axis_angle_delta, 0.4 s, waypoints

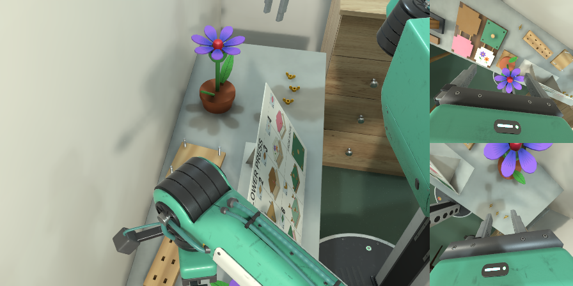R 293 -592 328, 14 9 -99, 52 -86 0, 42. L 600 241 463, 0 0 -100, 0 -100 0, 110. Base. Camera 614 553 1143, -8 -63 -77, -99 13 0

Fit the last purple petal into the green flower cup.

done
